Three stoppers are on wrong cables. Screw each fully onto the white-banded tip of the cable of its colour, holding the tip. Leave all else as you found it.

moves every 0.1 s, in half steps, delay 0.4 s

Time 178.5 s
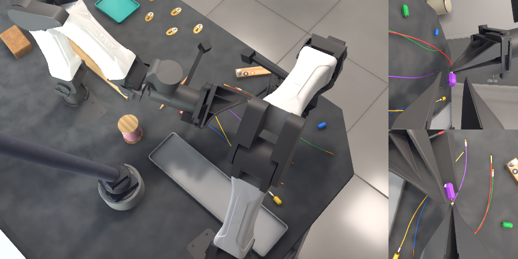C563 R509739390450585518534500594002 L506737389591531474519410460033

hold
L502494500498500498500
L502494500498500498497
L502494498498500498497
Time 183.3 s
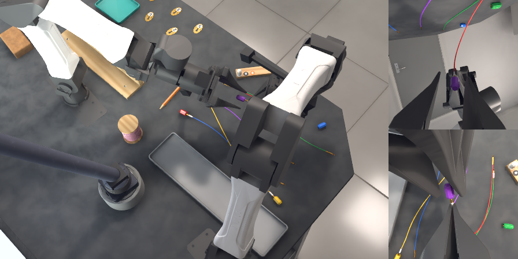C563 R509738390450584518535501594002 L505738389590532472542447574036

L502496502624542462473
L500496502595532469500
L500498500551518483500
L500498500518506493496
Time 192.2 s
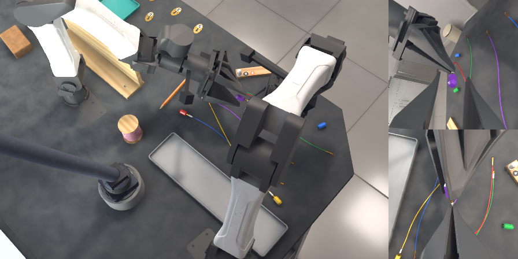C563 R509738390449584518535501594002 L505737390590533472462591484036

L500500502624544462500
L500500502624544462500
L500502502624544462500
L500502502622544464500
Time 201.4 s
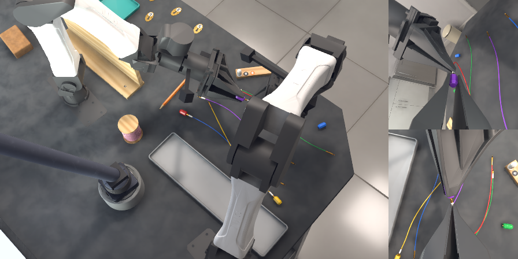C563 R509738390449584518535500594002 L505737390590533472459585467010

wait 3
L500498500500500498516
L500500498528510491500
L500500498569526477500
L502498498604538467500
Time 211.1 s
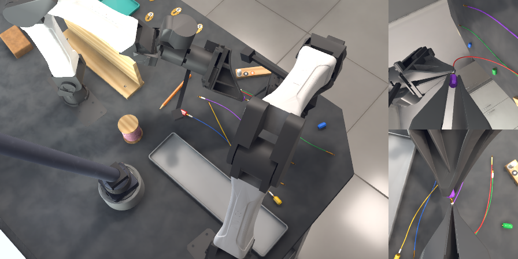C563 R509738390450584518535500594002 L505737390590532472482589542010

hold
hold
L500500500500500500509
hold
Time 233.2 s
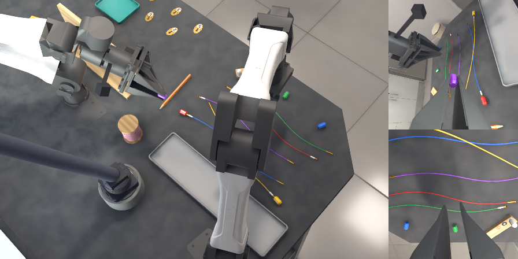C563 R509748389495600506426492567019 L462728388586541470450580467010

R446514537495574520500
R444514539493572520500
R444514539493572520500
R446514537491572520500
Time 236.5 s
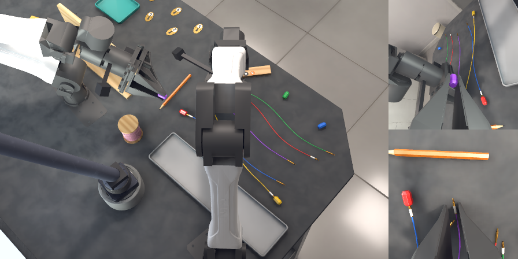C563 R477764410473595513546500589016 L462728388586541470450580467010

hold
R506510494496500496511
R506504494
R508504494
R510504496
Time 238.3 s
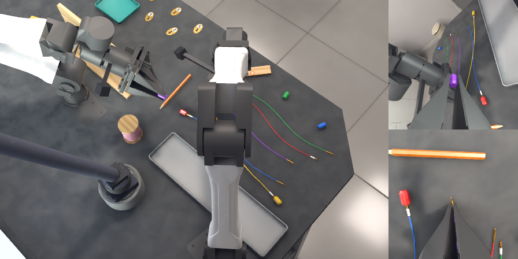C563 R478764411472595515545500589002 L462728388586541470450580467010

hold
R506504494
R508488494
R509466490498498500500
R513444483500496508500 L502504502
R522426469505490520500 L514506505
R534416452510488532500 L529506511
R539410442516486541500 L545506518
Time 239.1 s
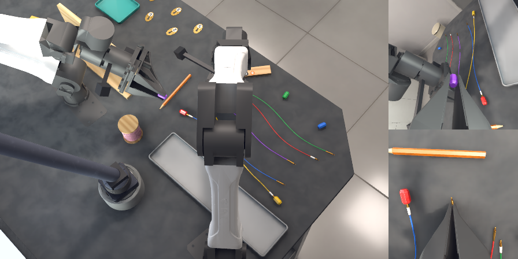C563 R479762410472595513545501589002 L462728388586541470450580467010

R539410438520488545500 L559506521
R535422446520492539500 L567506523500502500500
R530440458517496529500 L567504523
R517464475513498517500 L557504519
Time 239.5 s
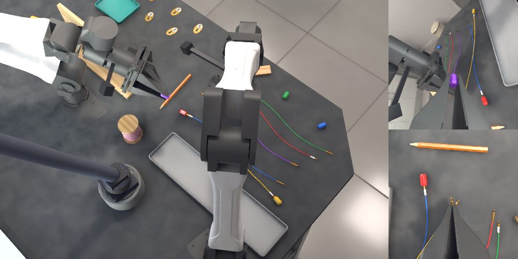C563 R485747402455588516539503592002 L466729390586542471450580467010

L545504516
R502494496502500504500 L526502509
L512498503
hold
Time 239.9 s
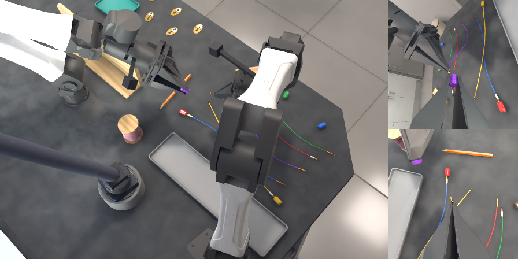C563 R490736395439576522535501594002 L477731394585543470449579467010

hold
L508502498
L516506497
L520510497500500496500
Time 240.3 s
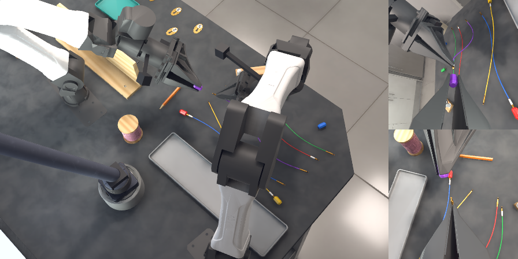C563 R491735394438575523535500594002 L482732395585543470449579467010

L520510497
L514506499
hold
hold
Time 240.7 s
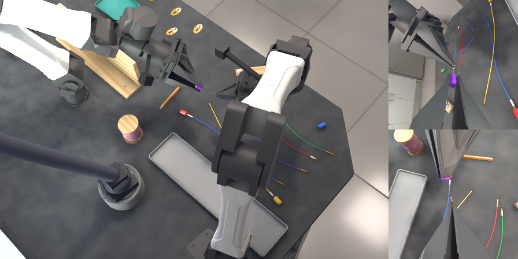C563 R491735394438575523535500594002 L483733395585543470449579467010

hold
L506498498
L508498498
L508500498
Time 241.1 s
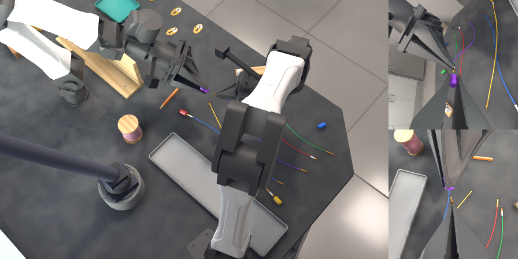C563 R491735394438575523535500594002 L485734395586542470449580467010

L508500498
hold
hold
hold
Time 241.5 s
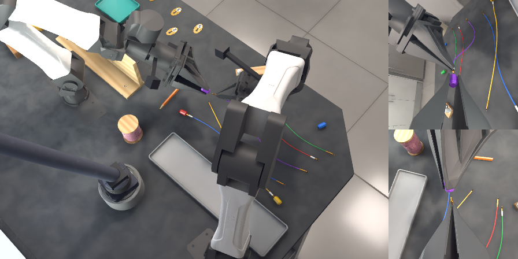C563 R491735394438575523535500594002 L486735394586542470449580467010

hold
L506496500
hold
L506496500
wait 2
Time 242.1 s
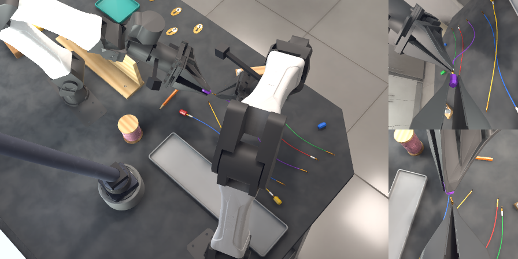C563 R491735394438575523535500594002 L486735394586542470449580467010

hold
L506496502
L508498500
L510498500
L510500500
L508498500
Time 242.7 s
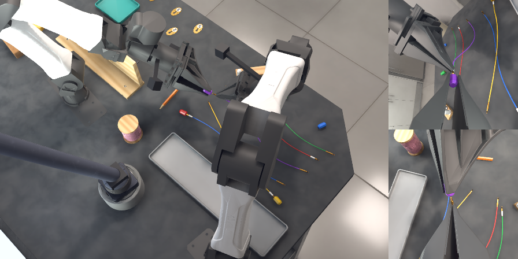C563 R491735394438575523535500594002 L487735394586542470449580467010

hold
hold
hold
hold
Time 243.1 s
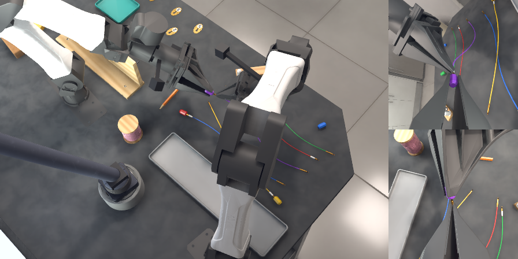C563 R491736394438575523535500594002 L488736394585542470449580467010

hold
L504496500506504496500
L504496500541522484500
L502496498581544472500
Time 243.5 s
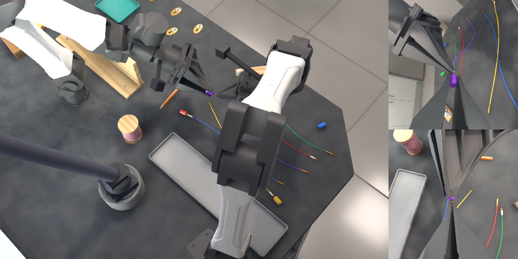C563 R491736394438575523535500594002 L488736394585542470449580467010

L500498498606558463500
L498500498612560460500
L500500498614560460500
L500502498616560458500
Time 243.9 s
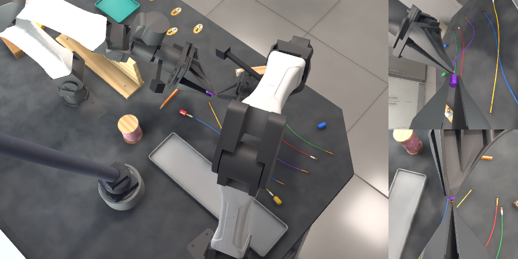C563 R491736394438575523535500594002 L488736394585543469454588494010

L500502500616560458500
L500502500616560458500
L500502500616558458500
L498502500616556458500
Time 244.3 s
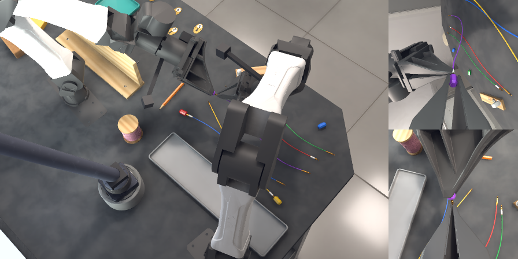C563 R491736394438575523535500594002 L488736393584544468483577562010

L498500500618556458500
L498500500616556458500
L498500500616556460500
L500500498616556460500
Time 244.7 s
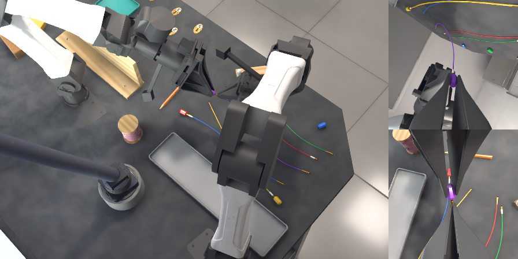C563 R491736394438575523535500594002 L488736393584544469529512595010

L500500498618558458500
L500498498616558458500
L500498498616556458500
L500498500610554460500
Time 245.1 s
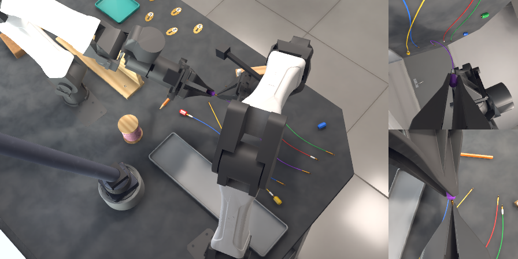C563 R491736394438575523535500594002 L488736394586543473551430550010

L498498498575536472500
hold
L500500498508506496500
hold
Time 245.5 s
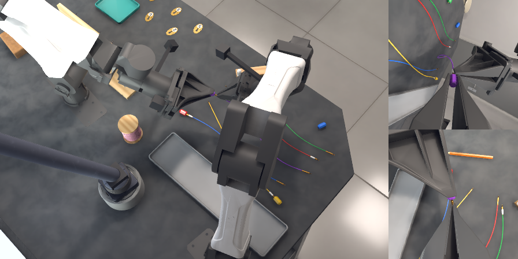C563 R491736394438575523535500594002 L488736394587541473532410470010

hold
L500500500500500500500
hold
hold
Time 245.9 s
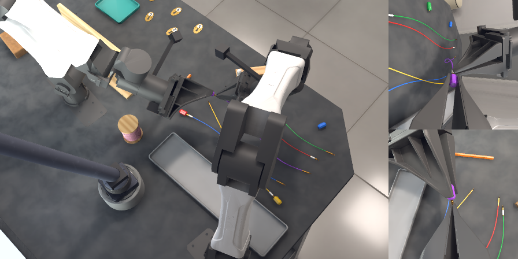C563 R491736394438575523535501594002 L488736394588540473525414455010

hold
L500500500500500500509
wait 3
L500500500498500500516
L500500498466486510500
L500500498425468524500
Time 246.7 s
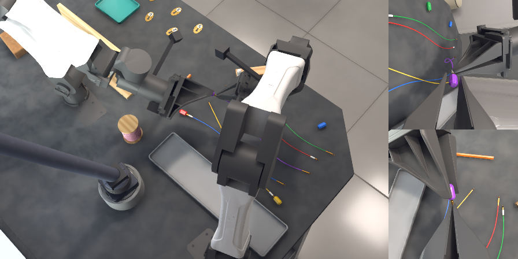C563 R491736394438575523535501594002 L488736394588540473525414455019

L498500500396454533500
L496500498384450538500
L496502496382450538500
L496500498382450540500
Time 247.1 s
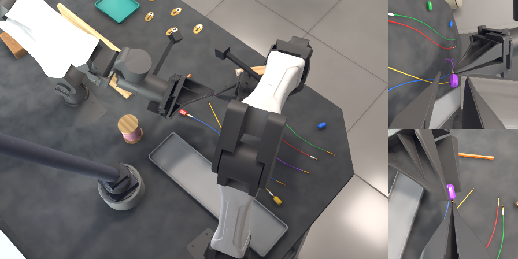C563 R491736394438575523535501594002 L488736394587540472533409475035

L496500498384450540500
L496498498384450540500
L498498498384450540500
L500496498384450540500
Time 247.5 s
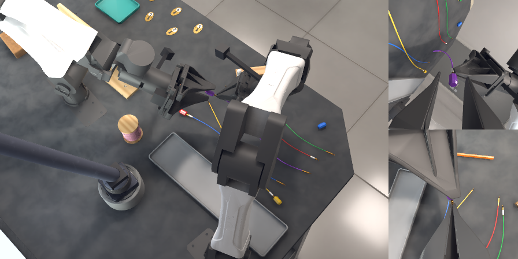C563 R491736394438575523535501594002 L487736394587539471549425545035

L500498498384448542500
L500498498384448542500
L500498498386448542500
L500498498384448540500
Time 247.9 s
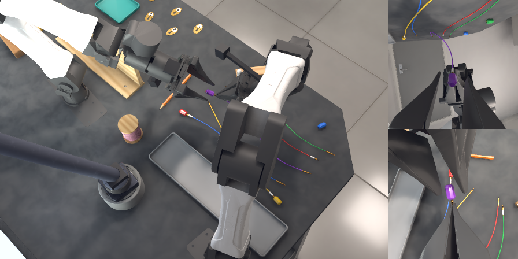C563 R491736394438575523535501594002 L487736394587539470536493593035

L500498500384448540500
L502498500384448540500
L502496500386448538500
L502496500386450538474
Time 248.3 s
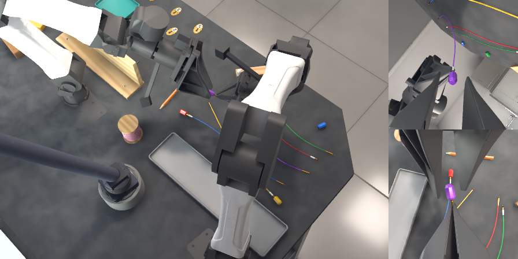C563 R491736394438575523535501594002 L487735393587540470497565576035

L502498500417464528500
L500498500457482514500
hold
L500498500498498498497
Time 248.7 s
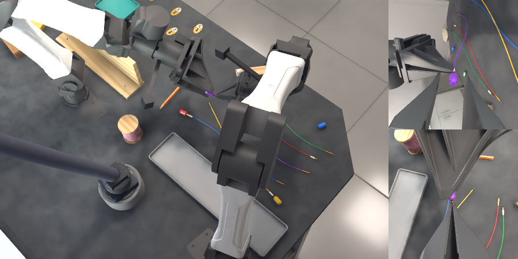C563 R491736394438575523535501594002 L487735393587540470460591506035

L500498500500500498500
L502498502502500498500
L500498498533516488500
L500498498575534474500
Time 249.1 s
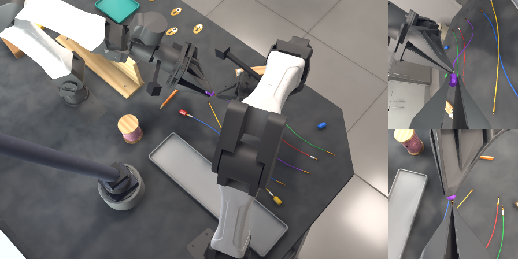C563 R491736394438575523535500594002 L487735393586540469452585476011

L500498498602548463500
L500500500612552460500
L500500500616552458500
L500500502614552458500
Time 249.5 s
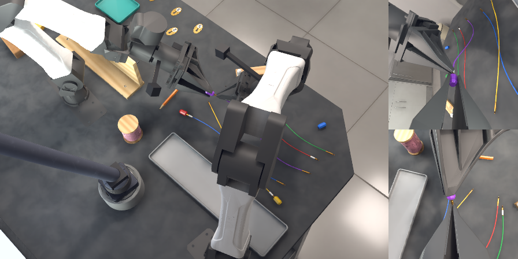C563 R491736394438575523535500594002 L487735393586540470455589490010

L500500502616552458500
L500500502616552458500
L500500502614552460500
L500500502614552460500
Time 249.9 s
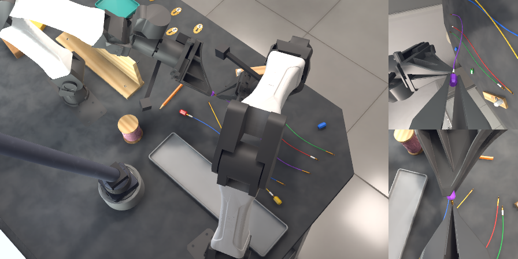C563 R491736394438575523535500594002 L487736393587540469487577563010

L500500502614552460500
L500498502614552460500
L500498500616554460500
L502498500616554460500
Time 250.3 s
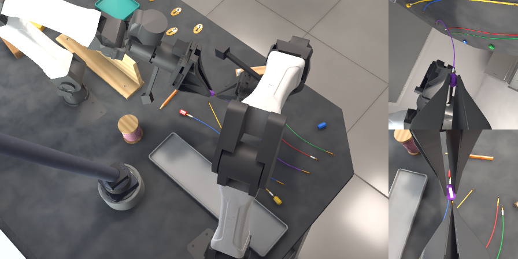C563 R491736394438575523535500594002 L487736393587539469528511595010

L502498500616554458500
L502498500614552458500
L502498500612552458500
L502496502612552460500
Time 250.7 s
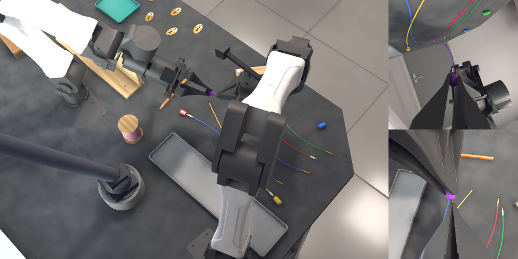C563 R491736394438575523535500594002 L487736394586540470550438561010

L500496500583538470500
L500498498541520484500
hold
hold
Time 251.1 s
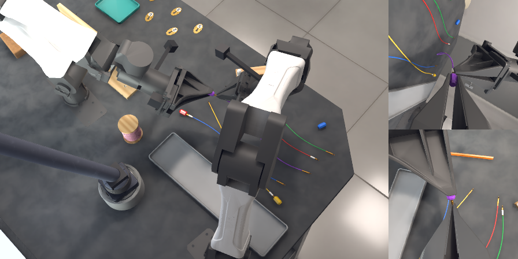C563 R491736394438575523535500594002 L487736394587540470537408484010

L500500500500500500500
hold
hold
hold
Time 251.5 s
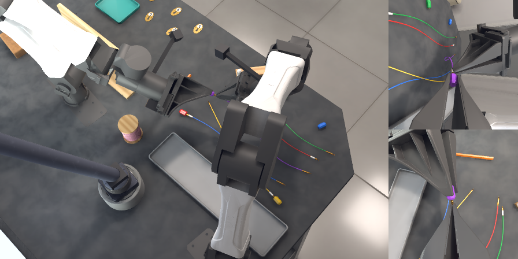C563 R491736394438575523535500594002 L487736394587540470524414456010

L500500500500500500509
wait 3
L500500500490496502517
L500500498455480514500
L500500498415462528500
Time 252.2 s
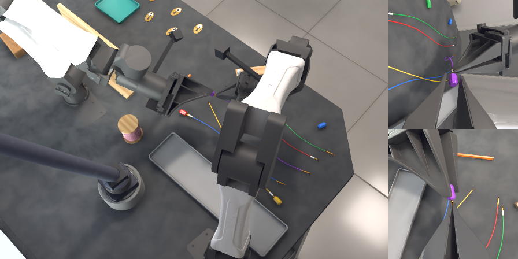C563 R491736394438575523535500594002 L487736394587540470524414456019

L500500498394450537500
L498502498388448540500
L498502498386448540500
L498500498384448540500
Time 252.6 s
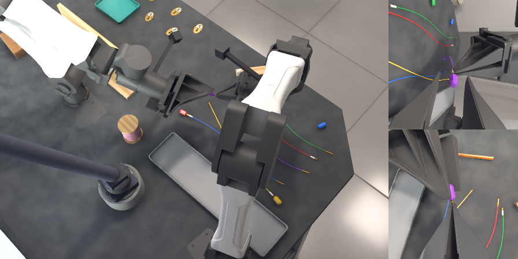C563 R491736394438575523535500594002 L487736394587539469535408483036

L498498498386448540500
L498498498386448540500
L498498498384448540500
L498500498384448540500
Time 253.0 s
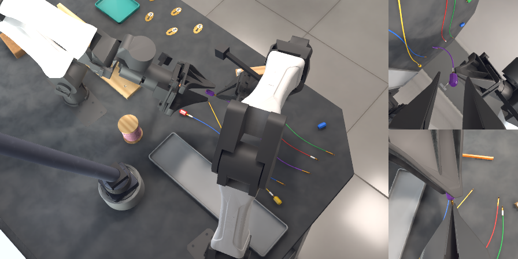C563 R491736394438575523535500594002 L487736394587539470549436559036

L500500498384448540500
L500500498386448540500
L502498498384448540500
L502498498384450538500
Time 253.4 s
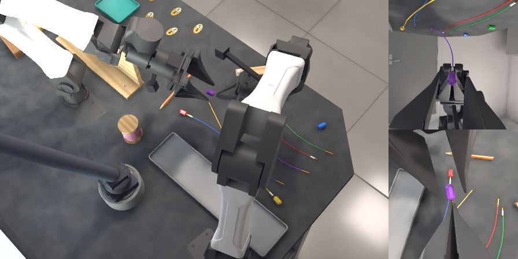C563 R491736394438575523535500594002 L487736394587539470529509595036

L502496498384448538500
L502496500386448538500
L502496502386448538500
L502496500394454533473
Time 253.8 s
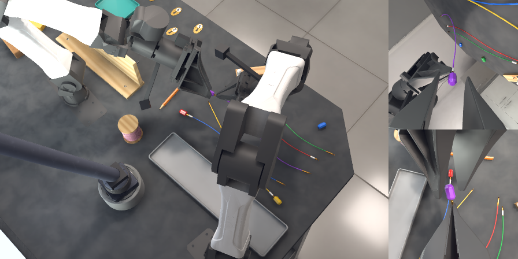C563 R491736394438575523535500594002 L487736393587540471488575565036

L502496500429470522500
L500498502468486510500
hold
L500498500498500500497
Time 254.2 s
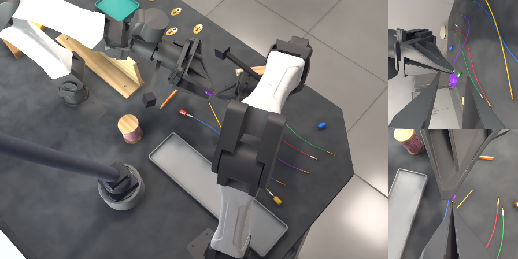C563 R491736394438575523535500594002 L487736393587540471456589491027

hold
L502498498508504496500
L502498498545520484500
L502498498585538470500
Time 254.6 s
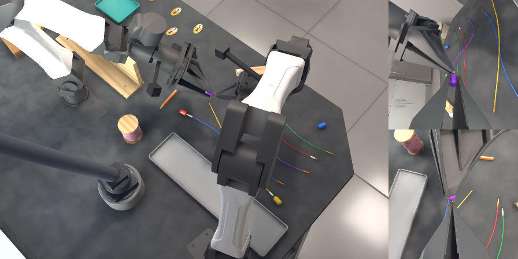C563 R491736394438575523535500594002 L487736394587540470453585476010

L500498498608550463500
L498498500614552460500
L498500502616552460500
L498500502616552460500
L498500502616552460500
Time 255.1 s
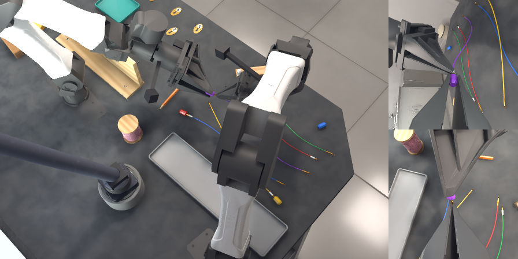C563 R491736394438575523535500594002 L487736393587540470463592514010

L500500502616552460500
L500500502616552462500
L500500500616552462500
L498500500616552462500
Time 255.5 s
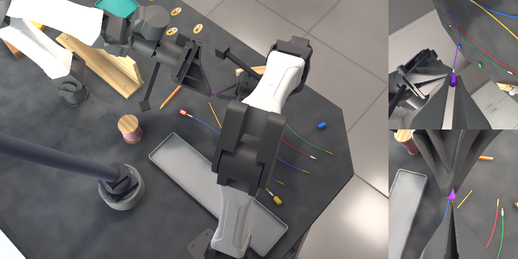C563 R491735394438575523535500594002 L487736393587539470501559581010

L498500502614552460500
L500500502614554460500
L500500502616554460500
L502500502616552462500
